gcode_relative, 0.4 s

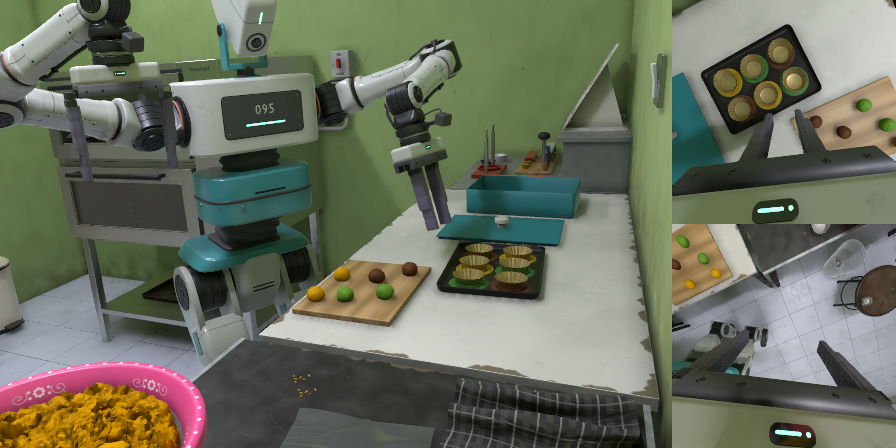R 358 -362 293, 0 0 -100, 0 -100 0, 128. L 507 191 110, 28 8 -96, 26 -96 0, 41. Base. Camera 1327 -592 438, -81 52 -28, 56 83 -7

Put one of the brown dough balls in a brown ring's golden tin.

T2 G91 G1 X-1.3 Y-66.3 Z-25.6
